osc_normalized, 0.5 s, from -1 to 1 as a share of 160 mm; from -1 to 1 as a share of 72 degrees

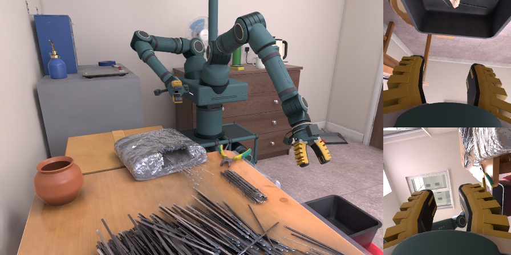R 352 383 864, 21 98 0, 0 0 -100, 33. L 60 861 711, 8 67 -74, -99 12 0, 54. Camera 695 1438 1104, -34 -88 -33, -93 36 -2

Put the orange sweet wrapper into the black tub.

[0.001, -0.001, 0.000, 0.000, 0.000, 0.000, 0.29, 0.006, -0.021, 0.025, 0.000, 0.000, 0.000, -0.20]
